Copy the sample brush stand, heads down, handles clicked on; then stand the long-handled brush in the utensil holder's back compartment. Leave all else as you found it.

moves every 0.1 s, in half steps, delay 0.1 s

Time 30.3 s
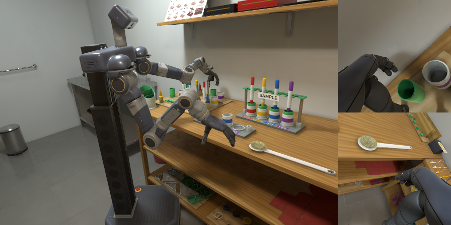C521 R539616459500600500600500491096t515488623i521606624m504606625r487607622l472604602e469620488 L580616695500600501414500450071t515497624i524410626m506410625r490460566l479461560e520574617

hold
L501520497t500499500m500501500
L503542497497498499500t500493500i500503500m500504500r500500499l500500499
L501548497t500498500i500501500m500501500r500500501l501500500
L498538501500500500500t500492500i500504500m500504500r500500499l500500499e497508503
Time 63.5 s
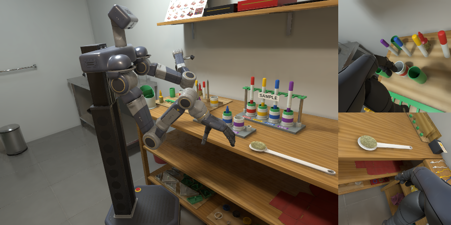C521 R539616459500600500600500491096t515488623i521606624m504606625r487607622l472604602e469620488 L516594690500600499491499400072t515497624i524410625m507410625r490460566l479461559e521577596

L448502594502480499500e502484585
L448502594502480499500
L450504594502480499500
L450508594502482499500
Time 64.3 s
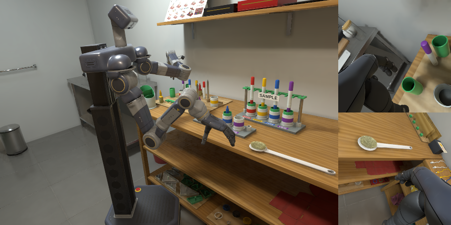C521 R539616459500600500600500491096t515488623i521606624m504606625r487607622l472604602e469620488 L496601731500600500516500401072t515497624i524410625m507410625r490460566l479461559e515572633

L476574543502496499500e474528525
L488568521
L497550503
L499526496
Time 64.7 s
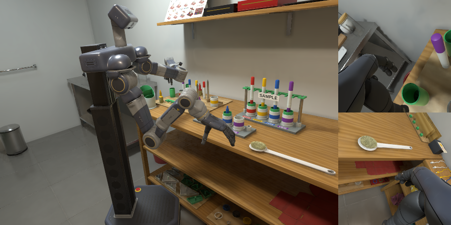C521 R539616459500600500600500491096t515488623i521606624m504606625r487607622l472604602e469619488 L493616738501600500518500402072t515497624i524410625m507410625r490460566l479461559e511577637

L499508496501500502500
hold
L499498498500500500500
hold
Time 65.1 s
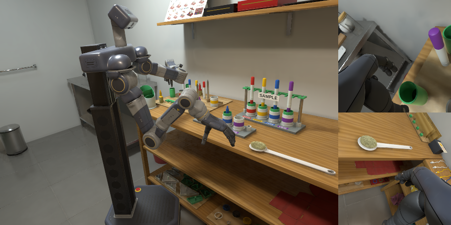C521 R539616459500600500600500491096t515488623i521606624m504606625r487607622l472604602e469620488 L493617737500600500518500402072t515497624i524410625m507410625r490460566l479461559e510578636

hold
hold
L498496494
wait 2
L497500499
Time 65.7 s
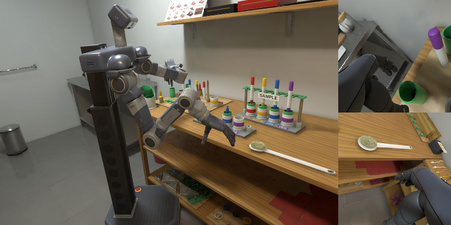C521 R539616459500600500600500491096t515488623i521606624m504606625r487607622l472604602e469620488 L493617737500600500518500402072t515497624i524410625m507410625r490460566l479461559e511578636

hold
L501510497t500498500i499502500m500501500
L504530492t501492500i499505500m500504500r500500499l500500499
L506540492t500498500i500502500m500501500r500500501l500500501
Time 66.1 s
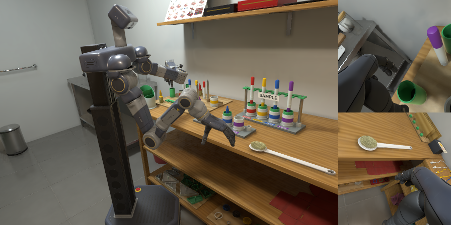C521 R539616459500600500600500491096t515488623i521606624m504606625r487607622l472604602e469620488 L494620736500600500518500402067t515494624i524412625m507412625r490460566l479461559e510580635

L503538495t500492500i500505500m500505500r500500499l500500499
L499528498t500501500i501500500m500501500r500500501l500500501
L497512499t500501500i500499500
Li500498500
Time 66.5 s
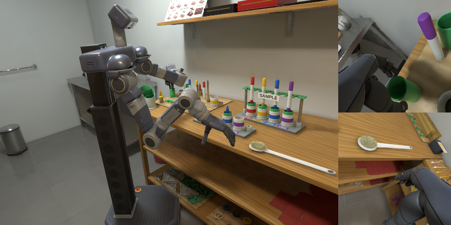C521 R539616459500600500600500491096t515488623i521606624m504606625r487607622l472604602e469620488 L494626736500600500518500402062t515492624i524414625m507414625r490460566l479461560e509584634

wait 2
Lt500492500i500509500m500508500
Lt500488500i500512500m500512500
Lt500489500i500512500m500512500
Lt500490500i500505500m500505500
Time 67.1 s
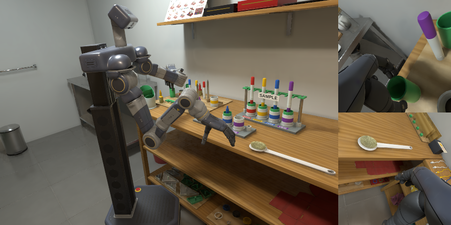C521 R539616459500600500600500491096t515488623i521606624m504606625r487607622l472604602e469620488 L494626736500600500518500402046t515484625i524423625m507423625r490460566l479461560e509584634

Lt500499500i500501500m499500500l500500499
Lt501492499i499503500m500503499r500500498l500500498
Lt501486497i499507499m500507498r500500497l501500497
Lt501483497i499509499m500508498r500500497
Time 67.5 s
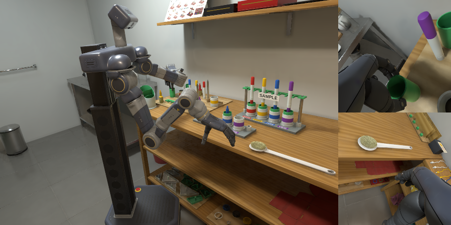C521 R539616459500600500600500491096t515488623i521606624m504606625r487607622l472604602e469620488 L494626736500600500518500402044t515483625i524424626m506424625r490460565l478461559e509583634

L497484499t501482497i499512498m500510498r500500497l501499497
L499458498500502500500r500500497
L505432490r500500497l500500498e517468501
L518414477500504500500i499510498r500500497l500500498e526460490
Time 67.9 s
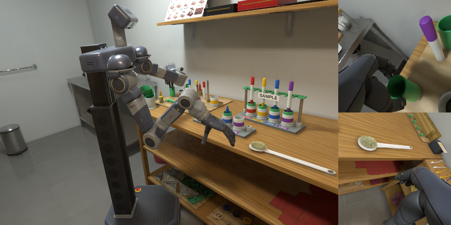C521 R539616459500600500600500491096t515488623i521606624m504606625r487607622l472604602e469620488 L494621736500600500517500401043t515483625i524425626m507426625r490460561l479460555e511580634

L534416462500506500500e529466474
L551430444500508500500r500499497l500499498e532476456
L562450432500512500500e531488440
L568466425500514500500
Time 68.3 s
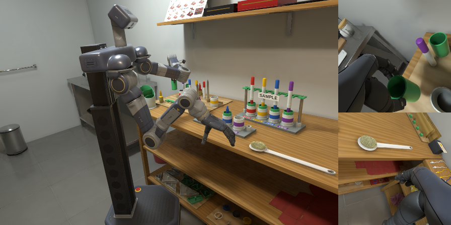C521 R539616459500600500600500491096t515488623i521606624m504606625r487607622l472604602e469619488 L504604726500600500512500401043t515483625i524425625m507426625r490459558l479460553e518575625

L570478423498516501500r499499498l500499498
L572484422498520501500
L572488422499522498500
L572490422499520498500t502482496r500498499e510502427
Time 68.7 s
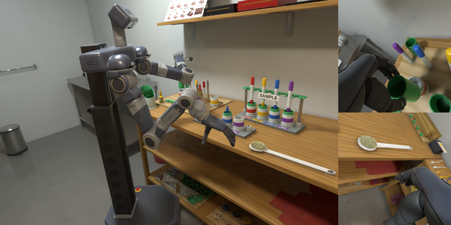C521 R539616459500600500600500491096t515488623i521606624m504606625r487607622l472604602e469619488 L519600709500600500498500400043t515483625i524425625m507426625r490458556l478459551e521576609

L572488422500520500500
L573488422500522500500
L571490420498522501500
L568490419498522501500
